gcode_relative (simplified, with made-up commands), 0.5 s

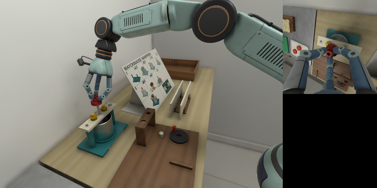R 650 242 212, 6 40 -91, -9 -91 -40, 18, tips 0 -17 146, 15 9 146, -15 9 146. Base. Camera 170 538 498, 56 -68 -48, -79 -61 -6

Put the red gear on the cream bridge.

G91 G1 X0.3 Y-0.2 Z-10.3 A-1.3 B0.0 C0.4 S3.1
